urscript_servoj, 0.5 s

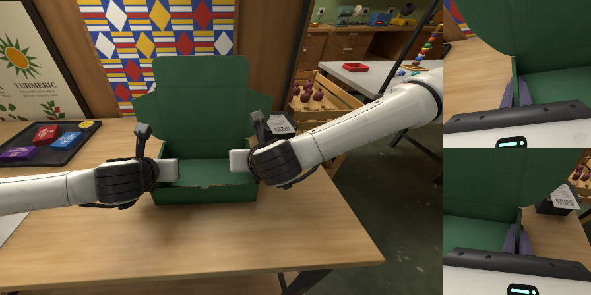R joints 111 37 -123 129 -138 78 -67, 519 -179 811, 74 -13 -67, -17 -99 0, 8. L joints 85 33 -97 118 -150 75 -93, 559 63 801, 77 -13 -63, -17 -99 0, 9. Torso joints 205. Base. Camera 152 -18 1183, 75 -17 -64, -22 -98 0
servoj([1.9444, 0.6476, -2.1464, 2.2503, -2.4054, 1.3555, -1.1626]) # right
rq_move(239) # right
servoj([1.4826, 0.5673, -1.6972, 2.0527, -2.6121, 1.3121, -1.6298]) # left
rq_move(236) # left
set_torso([0.205])
set_base([0.000, 0.000, 0.0000])

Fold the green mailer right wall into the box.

servoj([1.8835, 0.6243, -2.1889, 2.2582, -2.5424, 1.3964, -1.0850]) # right
rq_move(238) # right
servoj([1.4689, 0.5626, -1.7080, 2.0521, -2.6534, 1.3117, -1.6093]) # left
rq_move(238) # left
set_base([0.000, 0.000, -0.0001])
